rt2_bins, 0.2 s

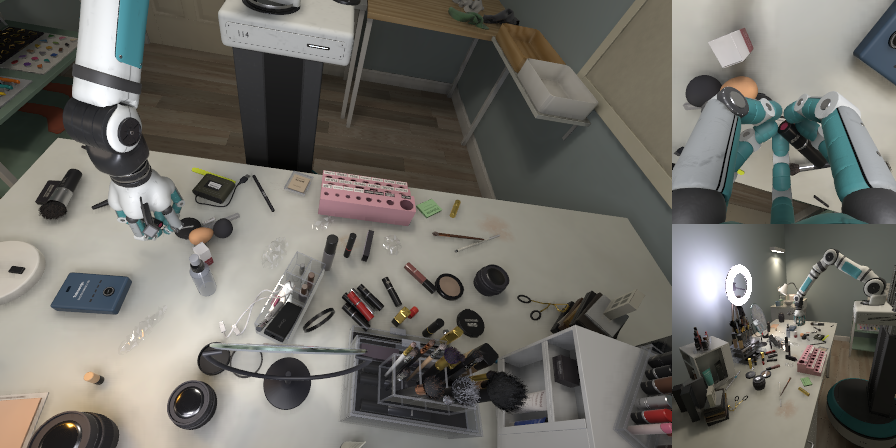R 614 -139 101, -2 -1 -100, -38 -92 2, 20, tips 0 -17 143, 13 -4 142, 14 12 143, -14 14 144, -13 -5 142. Base. Camera 973 160 661, -60 9 -80, -4 99 14

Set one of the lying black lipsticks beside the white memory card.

0 126 92 107 129 126 83 246 128 128 128 128 128 128 128 128 128 128 128 128 128 128 128 128 128 128
